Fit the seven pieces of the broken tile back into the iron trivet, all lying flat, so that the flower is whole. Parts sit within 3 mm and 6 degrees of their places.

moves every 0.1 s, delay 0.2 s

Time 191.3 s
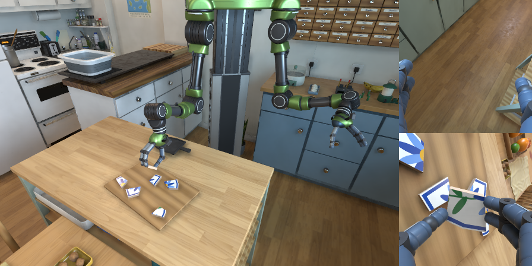C532 R445662451471571436462430440045t500469645i512531646m488531647e490637550 L673653472506566425400505497126t500575645i512426647m488426647e622636567

R504501578537447541500
R505503578543446532500
R506505576548445523500
R506507574550444512500
R507510570550444502500
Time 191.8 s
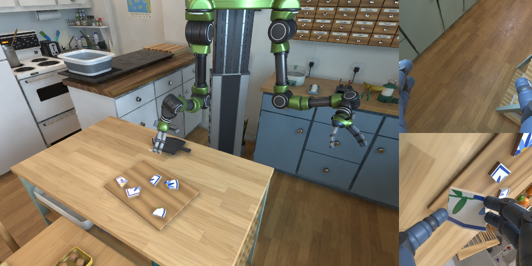C532 R446663481474583451548468419045t500469645i512531646m488531647e500638569 L673653472506566425400505497126t500575645i512426647m488426647e622636567

R507513562545448494500
R506516552537455489500
R504516536525469490500
R503516522515481493500
R502511511
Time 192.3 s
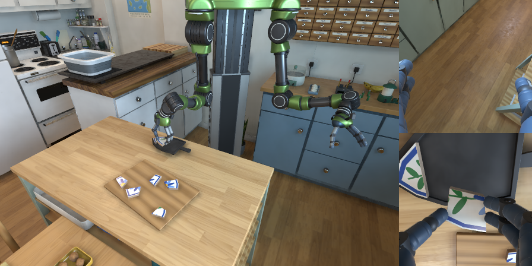C532 R449668504497600494591500459045t500469645i512531646m488531647e503637575 L673653472506566425400505497126t500575645i512426647m488426647e622636567

hold
R500502502
hold
hold
hold
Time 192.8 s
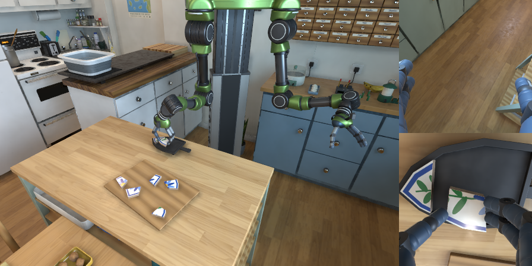C532 R450671507500600500594500467045t500469645i512531646m488531647e503637576 L673653472506566425400505497126t500575645i512426647m488426647e622636567

hold
hold
R498500501
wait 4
R499504501
R499509502500501500500
R499513502
R500513502t500510498i500492498m500491498
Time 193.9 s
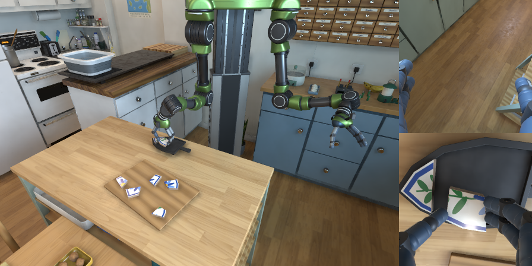C532 R449672507500600500594500467045t500469645i512531646m488531647e503637576 L673653472506566425400505497126t500575645i512426647m488426647e622636567

R500509501t500503500i500497500m500497500
R500506501t500499500i500501500m500501500
Rt500498500i500502500m500502500
R500501501500500501500t500497500i500503500m500503500
R501499500502500506500i500503500m500503500
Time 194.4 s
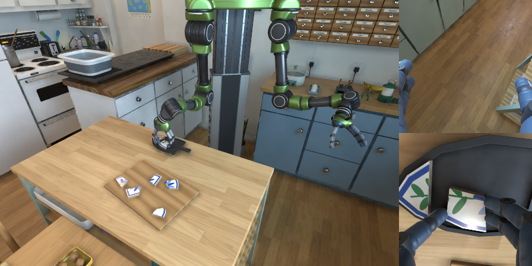C532 R449676507500600500594500466048t500467645i512532647m488532647e504637577 L673653472506566425400505497126t500575645i512426647m488426647e622636567

R502496499504499512500i500503500m500503500
R502494499505499516500i500503500m500504500
R500494500505499515500i500503500
R497495502504499511500m500502500
R493497503t500499500i500501500m500499500
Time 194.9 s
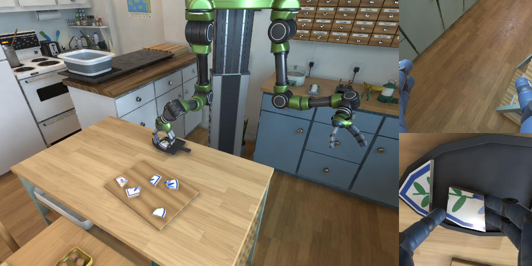C532 R450675507488599504594512467053t500465645i512535646m488536646e503637578 L673653472506566425400505497126t500575645i512426647m488426647e622636567

R490499505m500499500
R488500505
R489500505t500499500
R490500504
R492500504
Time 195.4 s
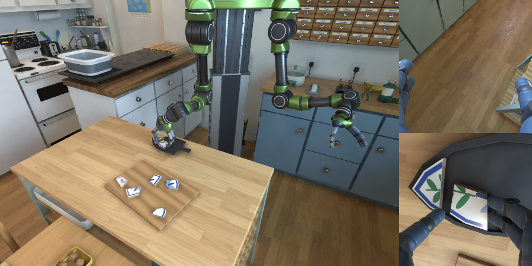C532 R446674508481598506593520468055t500464645i512536646m488536646e503637578 L673653472506566425400505497126t500575645i512426647m488426647e622636567

R493500503
hold
hold
hold
hold
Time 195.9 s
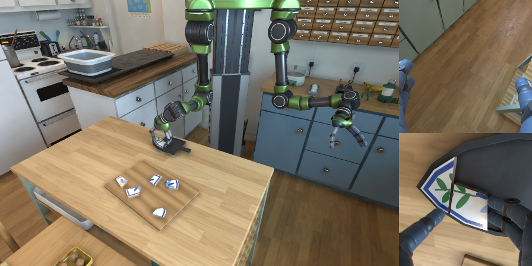C532 R444674509481598506593520468055t500464645i512536646m488536646e503637578 L673653472506566425400505497126t500575645i512426647m488426647e622636567

hold
R501495501t500503500i500496500m500496500
R502490500t500502500i500498500m500498500
R503483495498500501500t500507499i500495499m500495499
R504478487494499502500t500501500i500499500m500499500
R506476467482495505500t500506499i500495499m500495499
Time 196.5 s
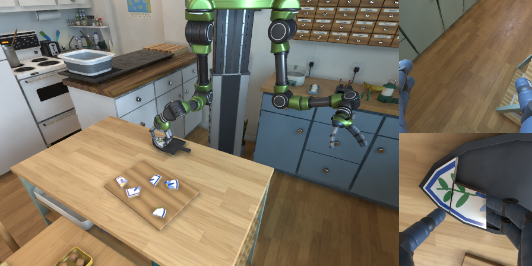C532 R444672509481598506593520468050t500466645i512534646m488534646e503637578 L673653472506566425400505497126t500575645i512426647m488426647e622636567

R509476446470490509500t500499501i500499501m500499501
R511480429462487511500t500504500i500497500m500497500
R513483419460485510500t500497501i500501501m500501501
R514488413465483508500
R514491410473481506500m500501500
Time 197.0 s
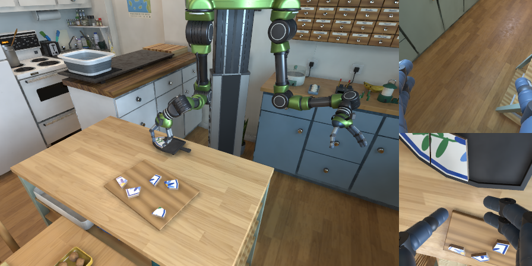C532 R447663488472591469594519472044t500470645i512531646m488531646e502637580 L673653472506566425400505497126t500575645i512426647m488426647e622636567

R514494408484480506500t500499500
R513497407493478507500
R513499406500475509500
R513501406505471511500
R513502406513466512500
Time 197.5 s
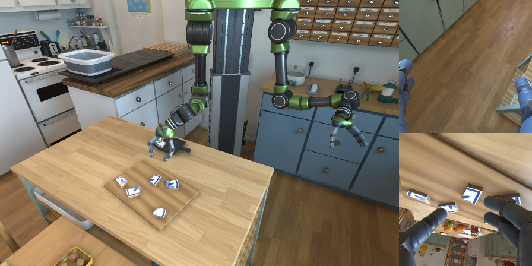C532 R453661451477579444597523494047t500467645i512532647m488531647e498638565 L673653472506566425400505497126t500575645i512426647m488426647e622636567

R512504406522462513500
R511507408531459510500
R509509413538458507500
R507509424539460503500
R506509437536464499500
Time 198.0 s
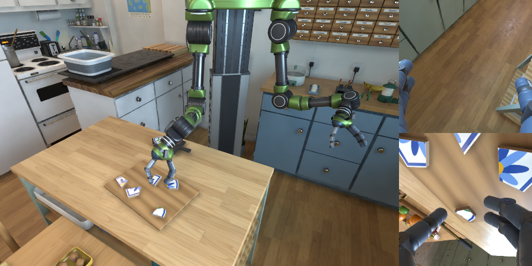C532 R459665415490592462583529548047t500467645i512532647m488531646e492631529 L673653472506566425400505497126t500575645i512426647m488426647e622636567

R504510454528472497500
R503510469521479496500
R502511483513487497500
R501510492
R500508498
